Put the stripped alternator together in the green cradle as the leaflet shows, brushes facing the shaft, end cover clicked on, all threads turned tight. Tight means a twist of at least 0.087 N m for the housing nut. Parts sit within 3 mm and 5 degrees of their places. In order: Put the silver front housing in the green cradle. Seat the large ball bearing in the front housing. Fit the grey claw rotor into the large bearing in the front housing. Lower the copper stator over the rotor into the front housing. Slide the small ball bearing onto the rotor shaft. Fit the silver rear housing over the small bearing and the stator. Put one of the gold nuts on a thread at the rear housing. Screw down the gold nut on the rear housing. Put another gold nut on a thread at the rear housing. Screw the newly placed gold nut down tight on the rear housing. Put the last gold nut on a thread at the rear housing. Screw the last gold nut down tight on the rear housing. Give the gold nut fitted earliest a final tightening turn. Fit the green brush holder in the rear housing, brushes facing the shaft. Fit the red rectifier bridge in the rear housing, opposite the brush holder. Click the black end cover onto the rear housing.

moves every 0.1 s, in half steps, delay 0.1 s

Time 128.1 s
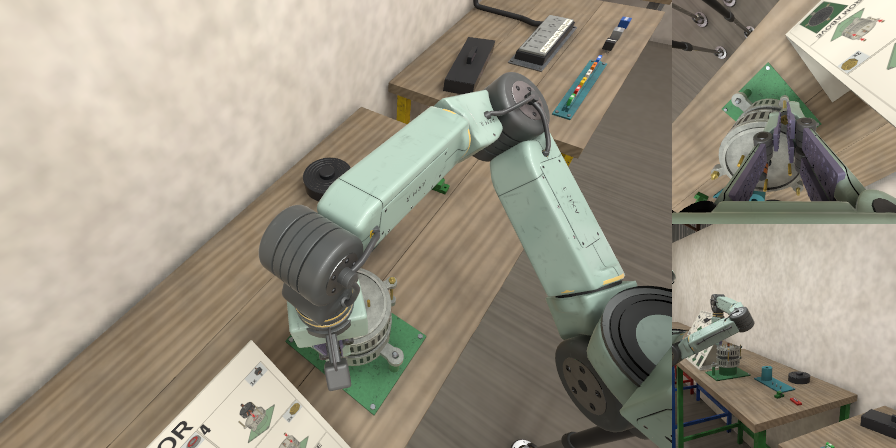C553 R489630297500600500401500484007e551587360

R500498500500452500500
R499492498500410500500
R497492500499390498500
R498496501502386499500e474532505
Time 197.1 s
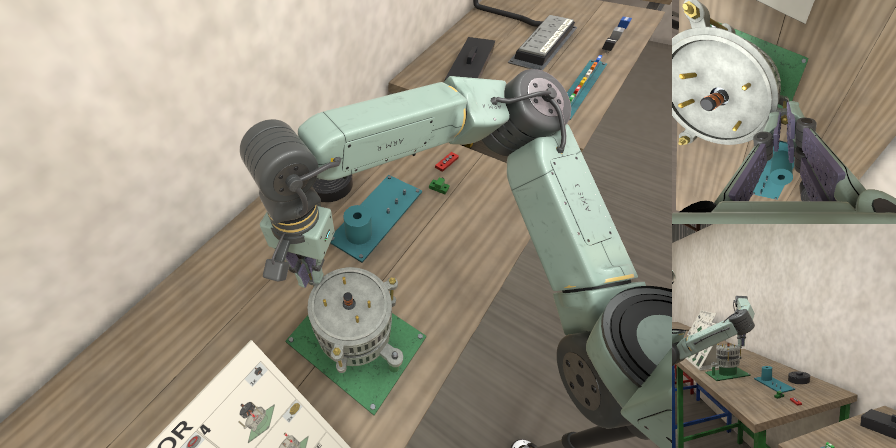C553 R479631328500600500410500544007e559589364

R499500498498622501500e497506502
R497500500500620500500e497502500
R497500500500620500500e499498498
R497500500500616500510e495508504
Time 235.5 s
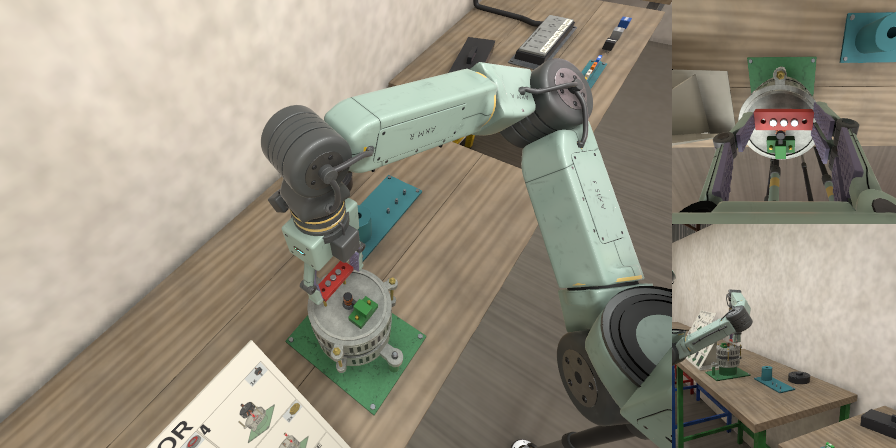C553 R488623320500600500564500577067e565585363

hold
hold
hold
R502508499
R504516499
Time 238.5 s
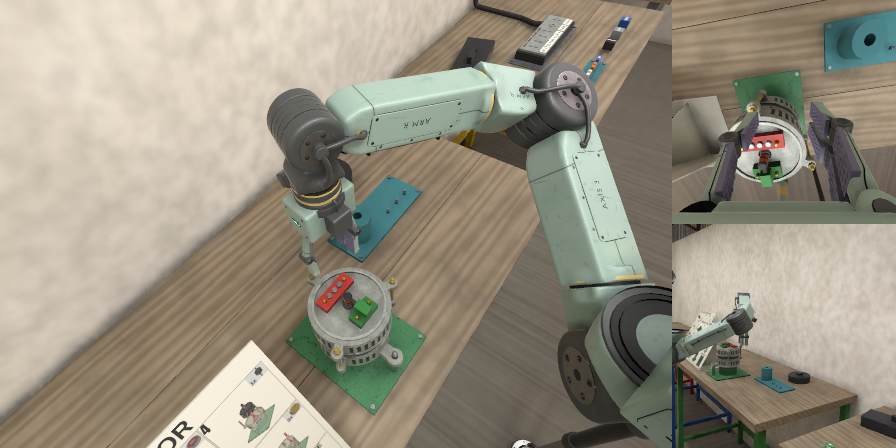C553 R487627336500600499576500565060e568588365

R492532603502530499500e517524512
R493532600502532499500e513520510
R493530600501532502500
R492530603501530502500
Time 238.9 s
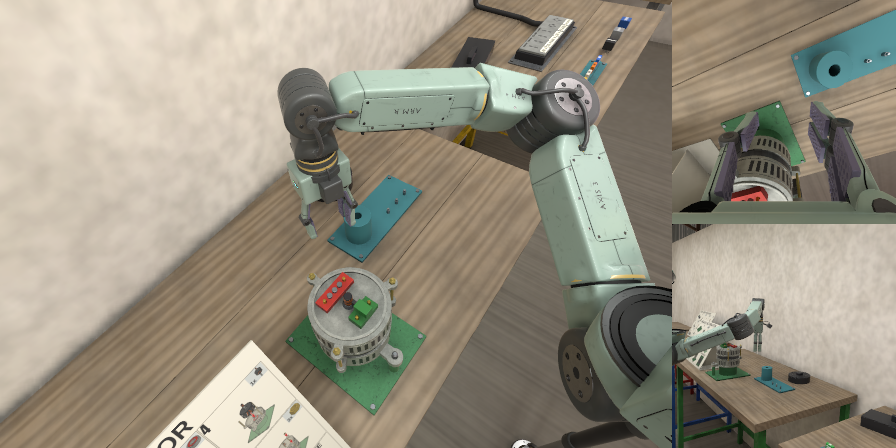C553 R485634358501600499589500546060e572593368

R492530603503530500500
R491532602502530499500
R492532603501532502500
R492532603501532502500
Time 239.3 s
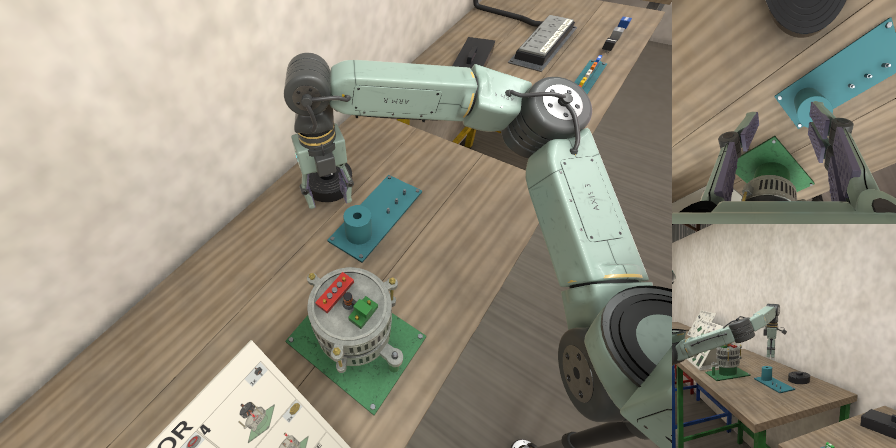C553 R484640380501600499597500525060e572597369

R491530602503530500500
R491532604503530500500
R489532603503532500500
R491532604503532500500
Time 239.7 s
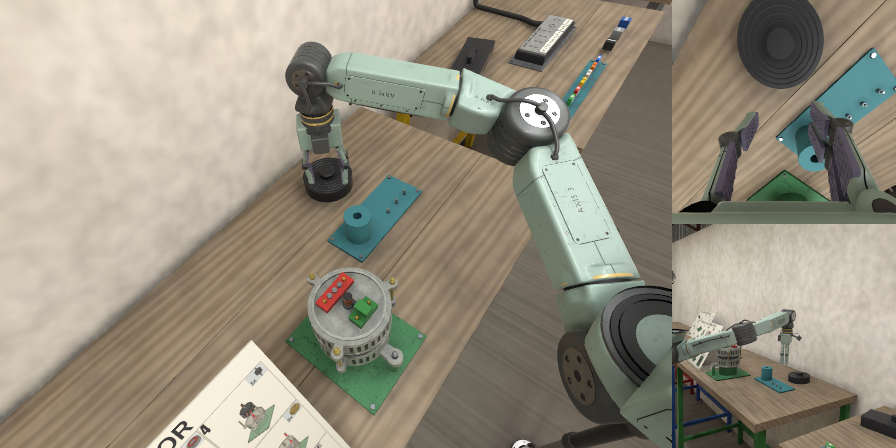C553 R482647401500600499600500504060e567601370

R491528592501528502500
R494520569501520502500
R495512541503512500500
hold
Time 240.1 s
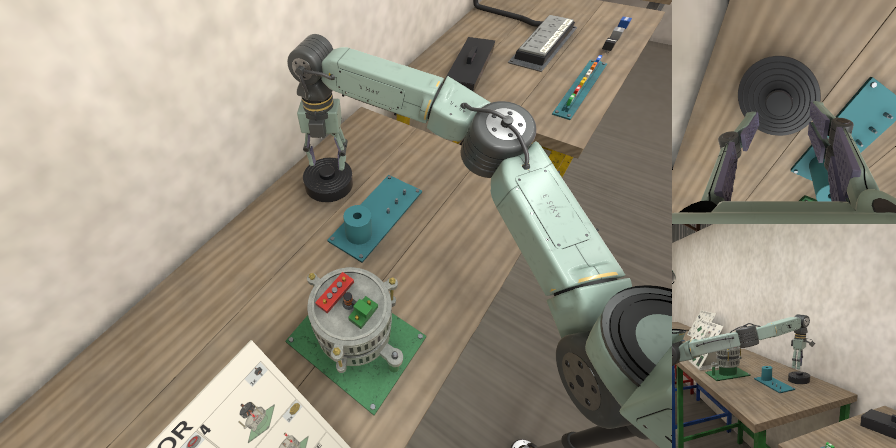C553 R481652418500600499599500485060e556606370

hold
hold
hold
R498500501
R498504501
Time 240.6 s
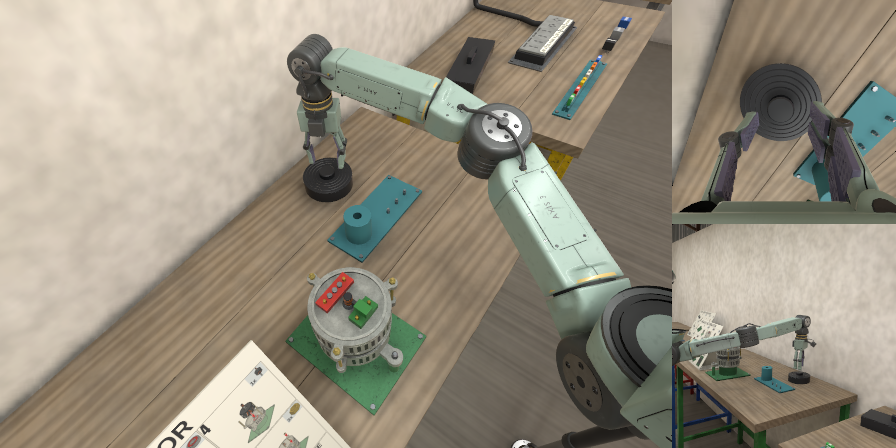C553 R481652419500600500599500484060e555606369

R494522499
R492542499500502500500
R493548500
R497542500
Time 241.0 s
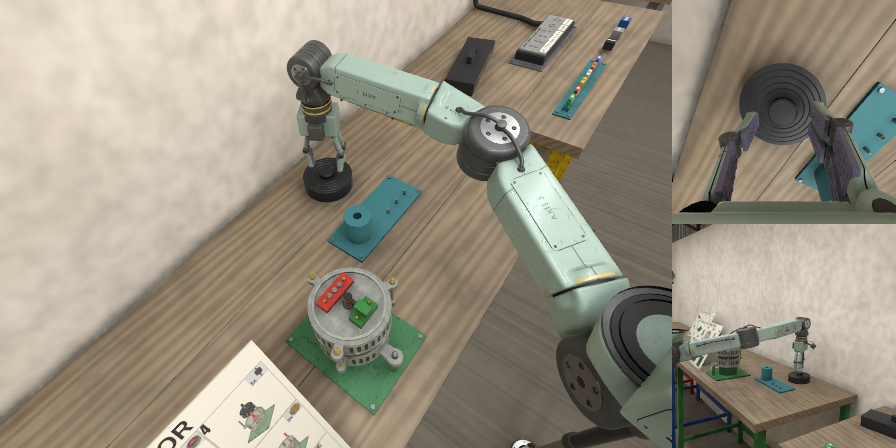C553 R480657419500600500599500484060e555608370

R500522500
hold
hold
R500500500500500500460
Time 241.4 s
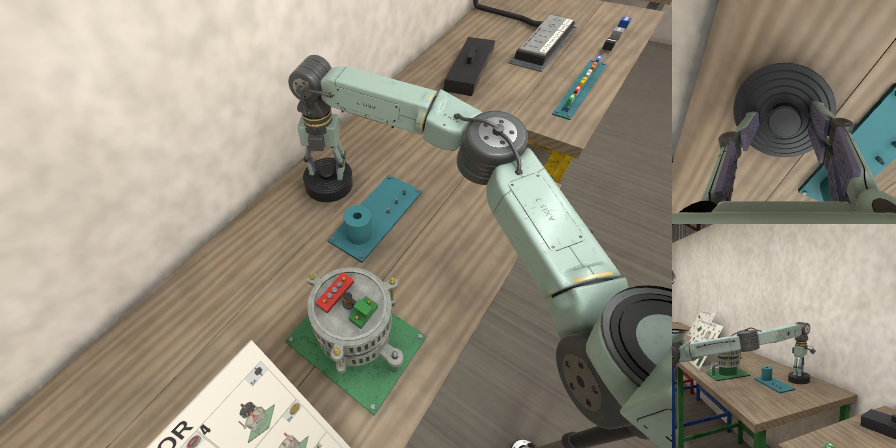C553 R480662419500600500599500484060e555611371

R500500500500500500460
R500500500500500500460
R500500500500500500460
R500500500500500500460
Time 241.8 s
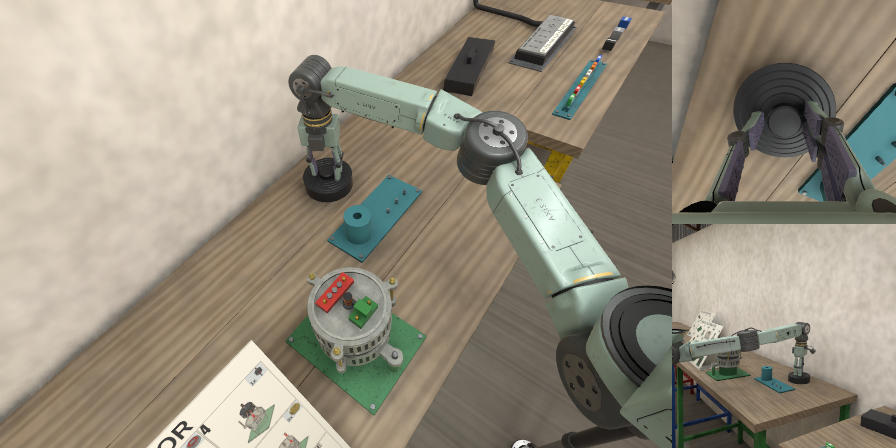C553 R480662419500600500599500484043e555611371

R500500500500500500461
hold
hold
hold
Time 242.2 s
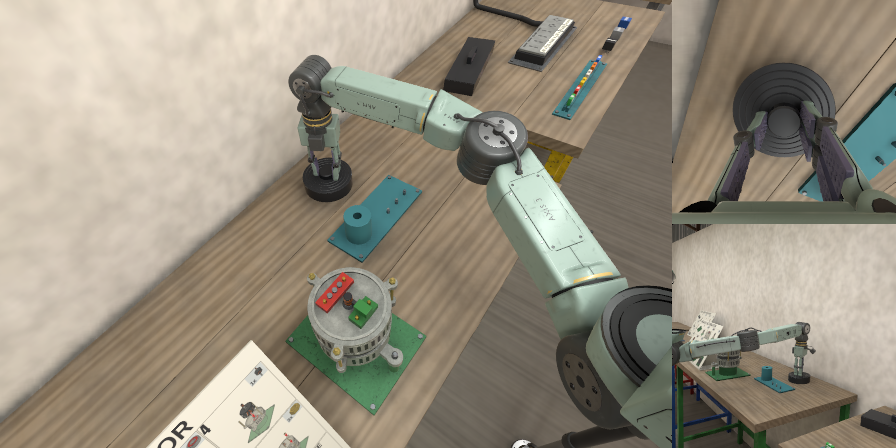C553 R480662419500600500599500483038e555611371

hold
R500498500
R500486500
R500474500
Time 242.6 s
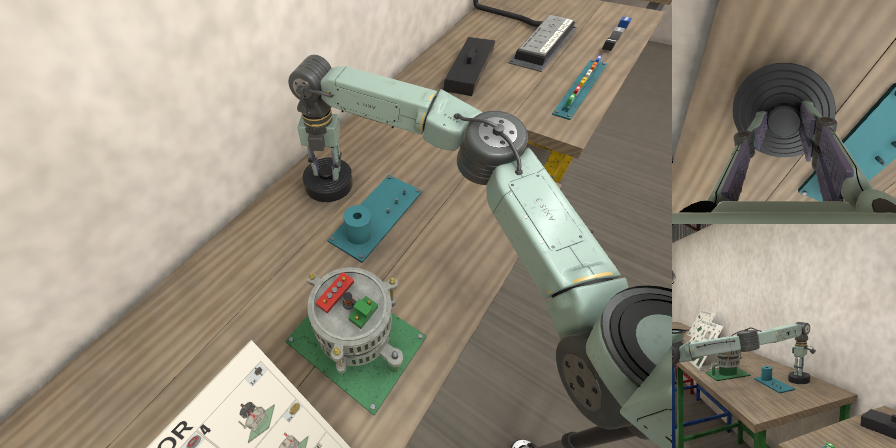C553 R480662419500600500599500483038e555611371

R500468500
R500472500
R500484500
hold
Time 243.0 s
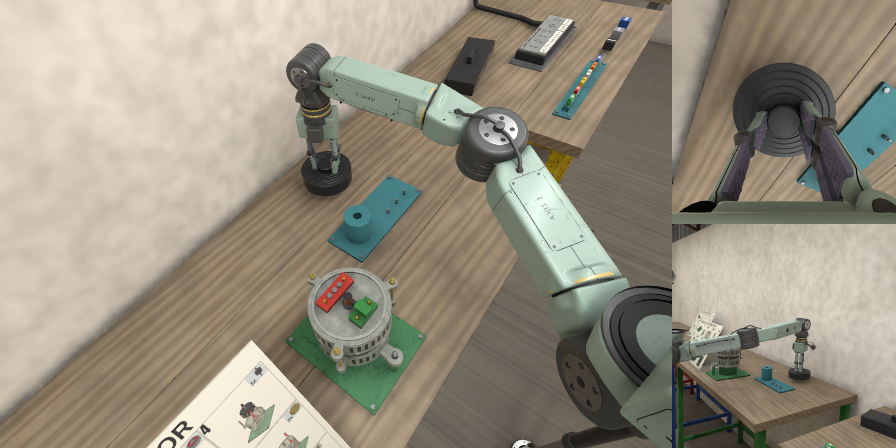C553 R480656419500600500599500484038e554608370

hold
R504482475500488500500
R509462448500474500500
R515444429500464500500
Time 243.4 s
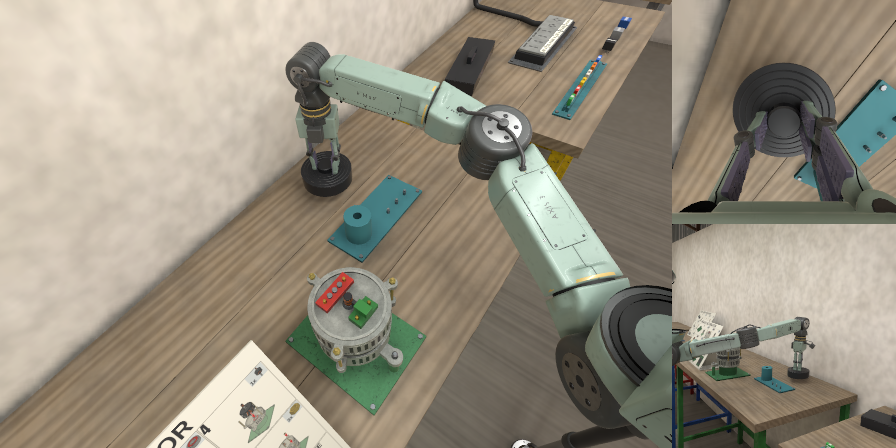C553 R480654416500600500599500489038e556607370

R514440422498460501500
R514438415497458500500
R515438416497458500500
R515436416499456498500
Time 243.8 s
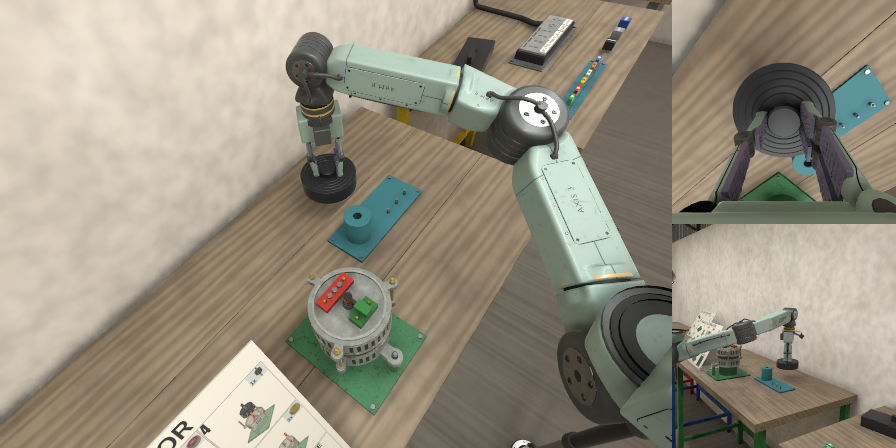C553 R483642400500600501598500518038e566600370

R515436416499456498500
R514436415497458500500e518476491
R515436414497458500500e517480492
R514436415500456500500
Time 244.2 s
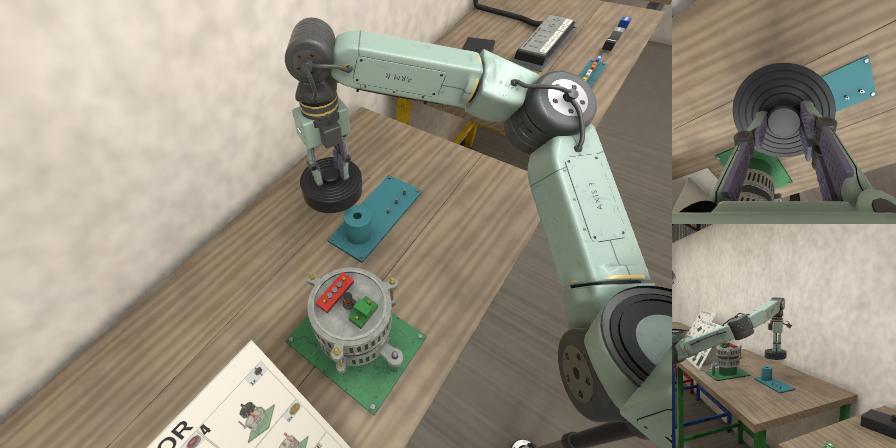C553 R486629382499600500588500547038e571593368

R514438415500456500500
R515440414499458498500
R516444411497456500500
R515462406497456500500
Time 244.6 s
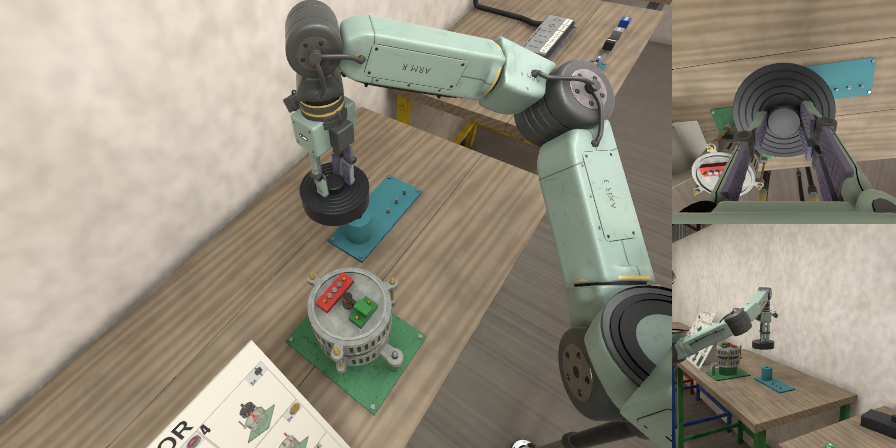C553 R489616364500600501570500571038e574588366

R516478401499456498500
R517490395499456498500
R518496397499458498500
R516500398497458500500
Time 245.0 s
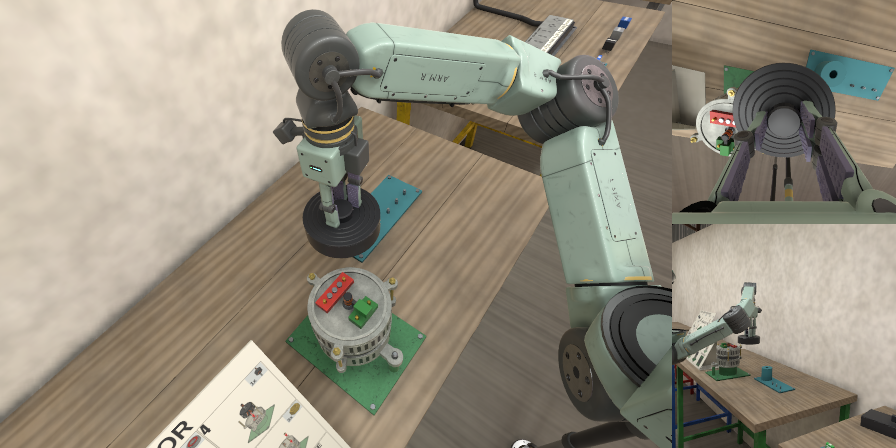C553 R493612343500600501544500590038e574586364

R516500401497460500500
R513498420498468501500
R510498443498476501500
R506500471
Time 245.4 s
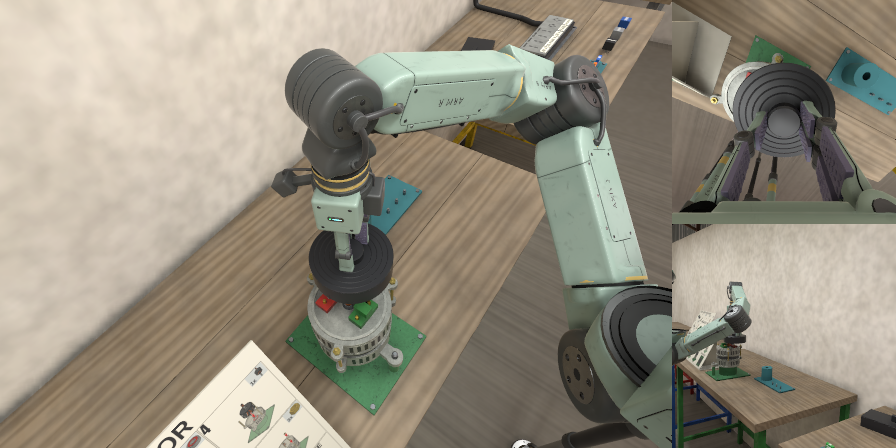C553 R496612325499600501520500598038e571585364

R500500490499496498500
hold
hold
R491498474
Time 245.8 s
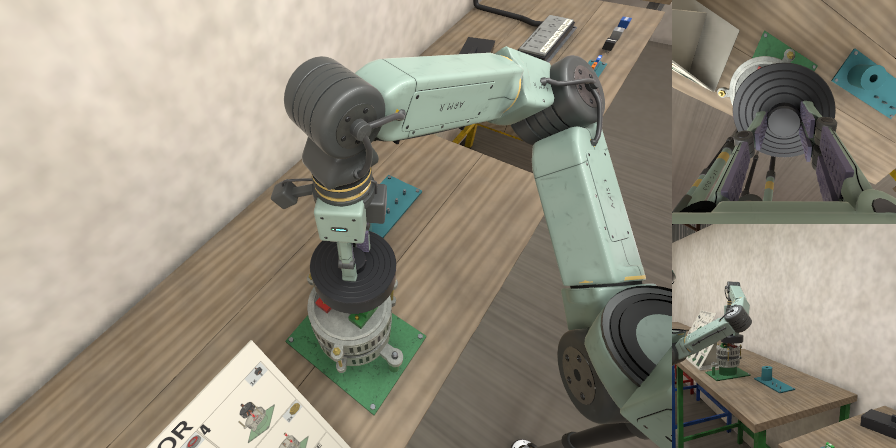C553 R496612323500600500516500599038e569585363

R484498455e469490488
R485506459501500502500
R492514479
R498518494
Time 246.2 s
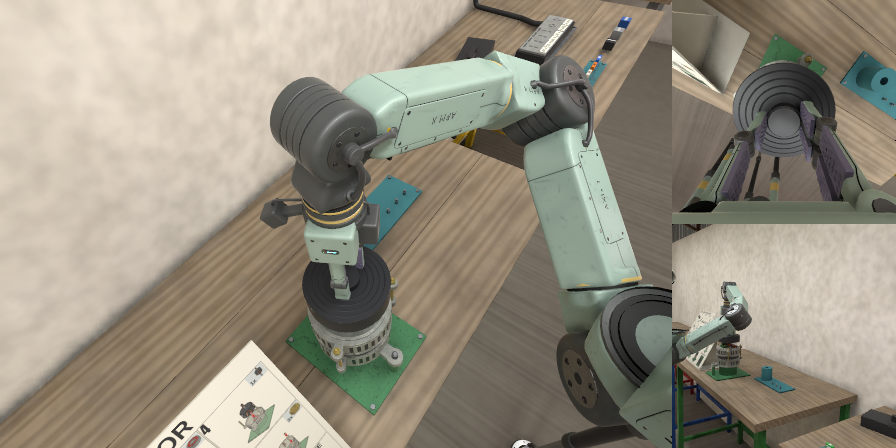C553 R493613315499600501516500599038e565583362

R499520498
R500518500
R500516500
R500516500
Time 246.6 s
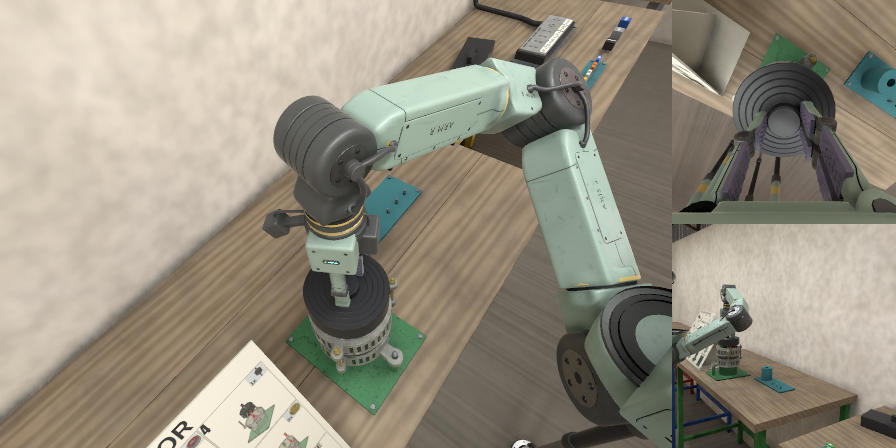C553 R493617315499600500516500599038e565585363

R500518500
R500518500
R500516500
R500514500
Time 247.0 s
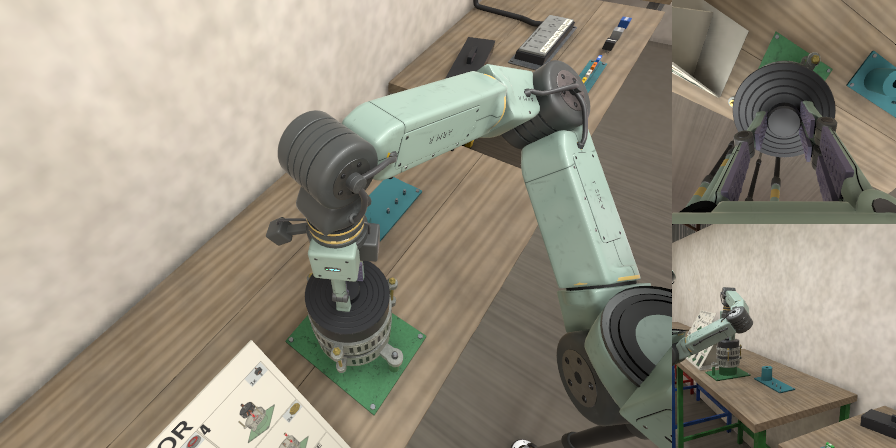C553 R493620315499600500516500599038e565586363

R500512500
R500516500
R500522500
R500528500
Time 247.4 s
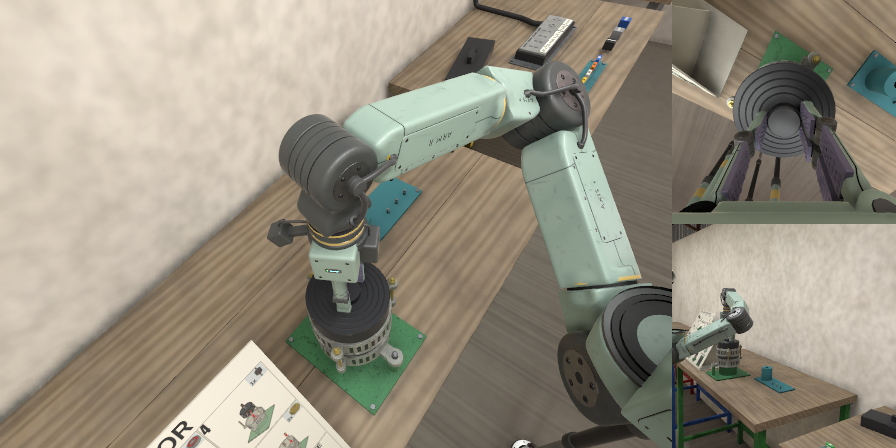C553 R493621315499600500516500599038e565587364

R498532501
R497532500
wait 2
R499522498
R499514498
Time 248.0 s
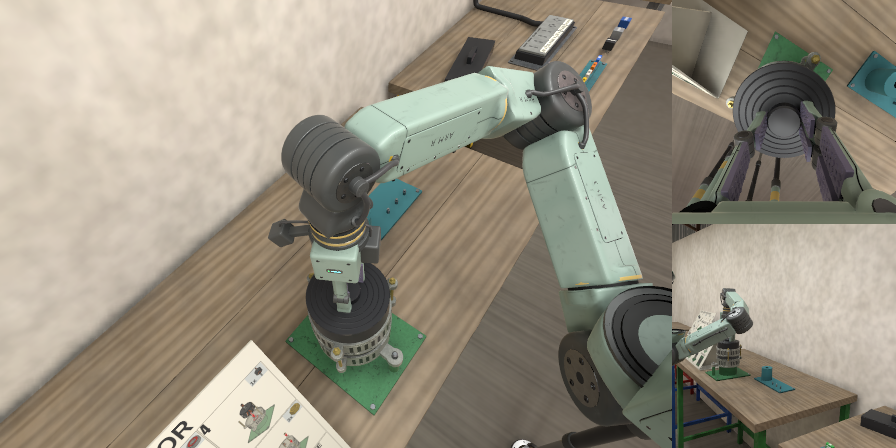C553 R493621315498600500516500599038e565587364

R499504498
R499498498
R499496498
hold
hold
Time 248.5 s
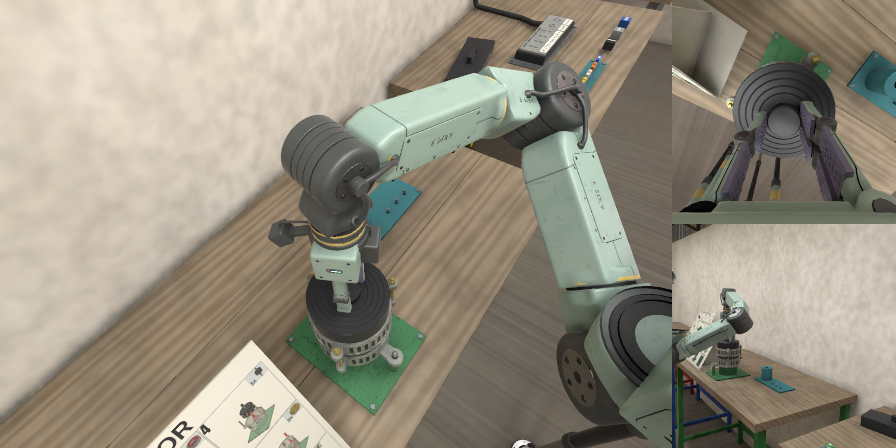C553 R493621315499600500516500599038e565587364

R499496498499500498518
hold
hold
hold
hold
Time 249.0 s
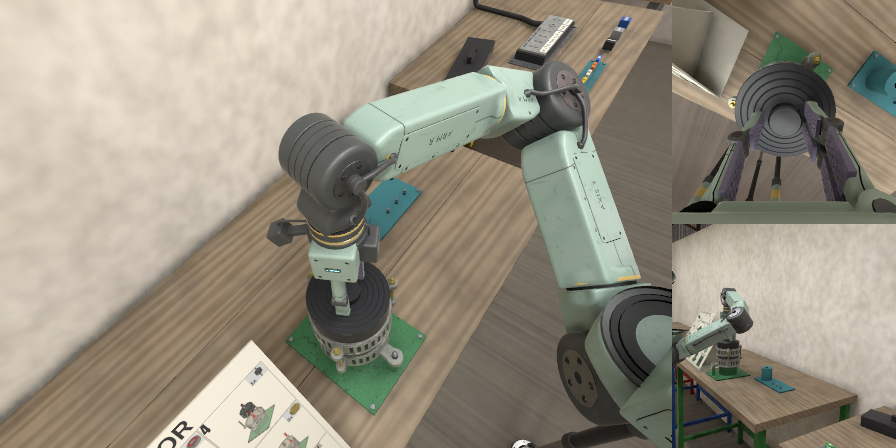C553 R493621315499600500516500599052e565587364

hold
R500492500
R500480500
R500472500
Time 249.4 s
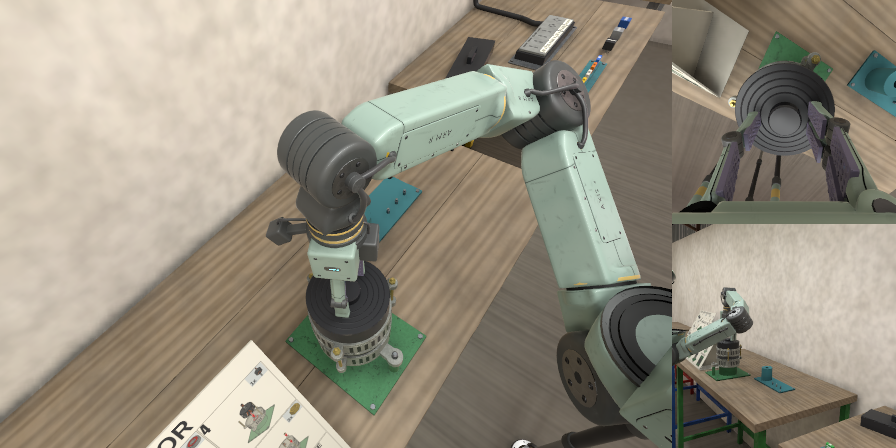C553 R493620315499600500516501599056e565586363

R500472500
R492478486500496510514
R479486461502492526500
R465488436503490540500e494508505
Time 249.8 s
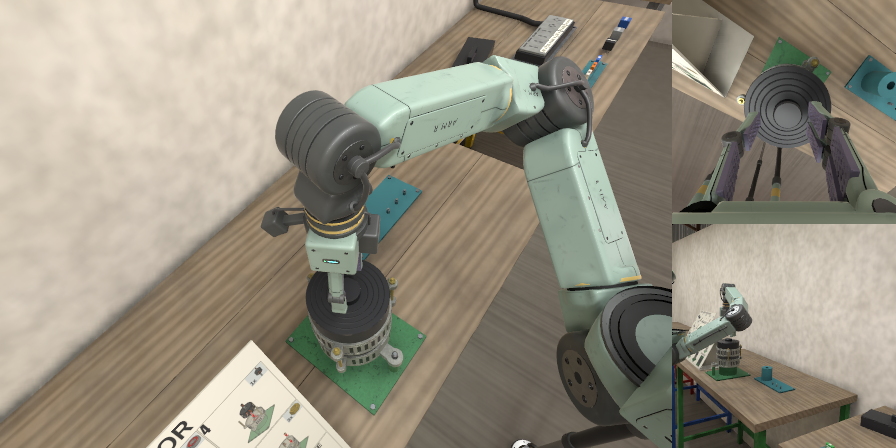C553 R492614313494600500515501599058e565584362

R457486419502486553500e474530512
R453486413501484559500e468536514
R451486411500484560500e453542510
R453484410501486559500e454532505
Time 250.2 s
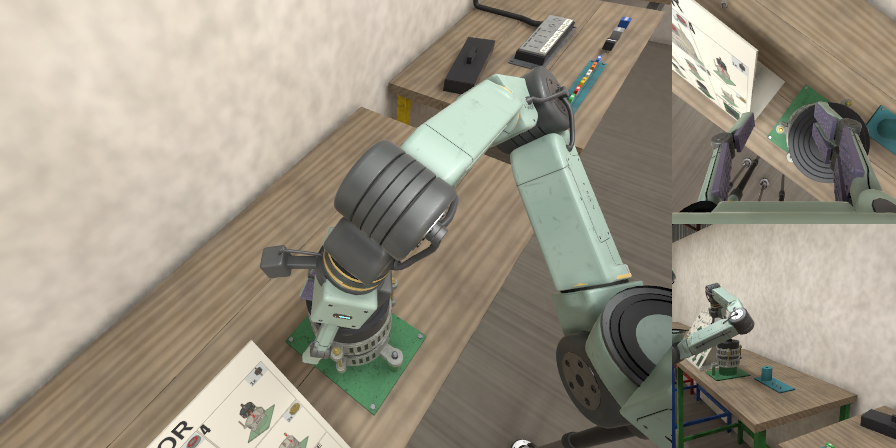C553 R483612297458591500504502600070e561588364

R452484409500484560500
R459484421499486553500
R469488441500490540500e476504495
R481494464501494524500e473512498
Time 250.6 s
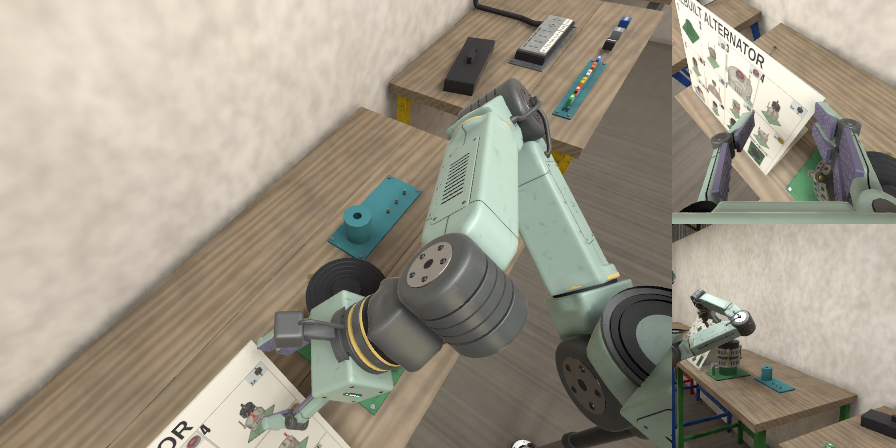C553 R474608279427568494493501600070e553591363

R491498484500496513500
hold
hold
hold
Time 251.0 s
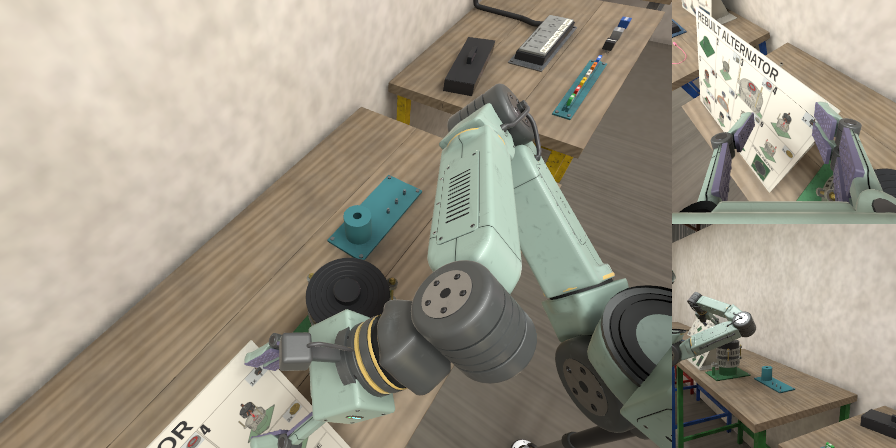C553 R472607276421561493491500600070e549593363

hold
hold
hold
hold
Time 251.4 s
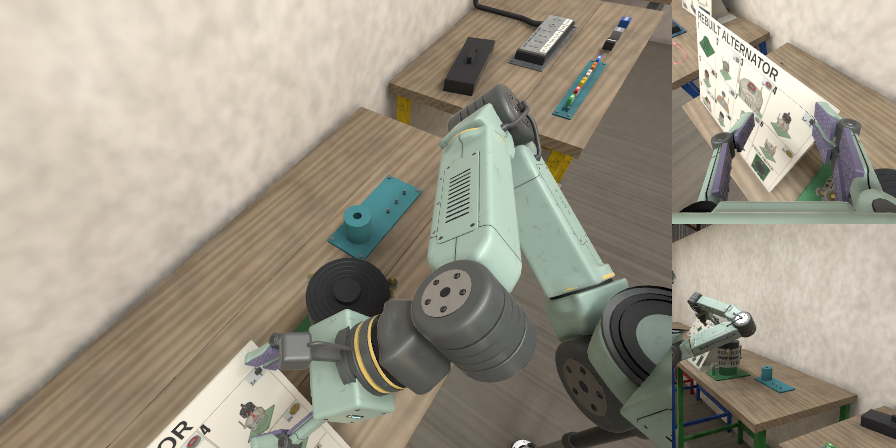C553 R472608276421561493491500600070e550593363

hold
hold
hold
hold
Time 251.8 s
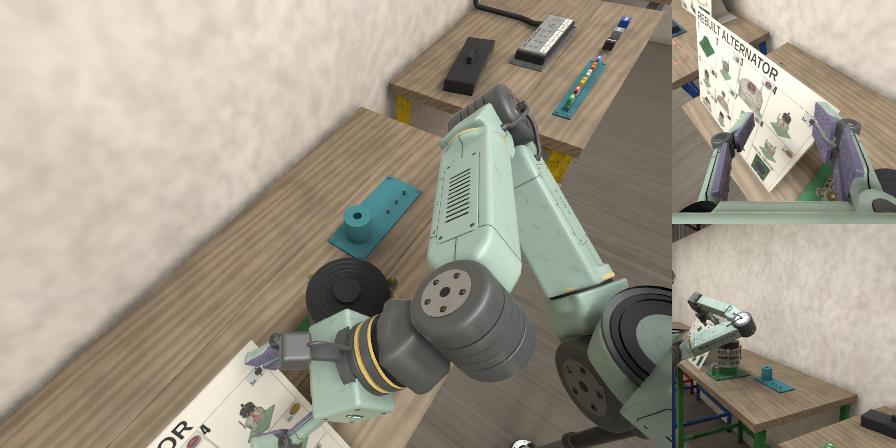C553 R472608276422562493491500600070e550593363

done
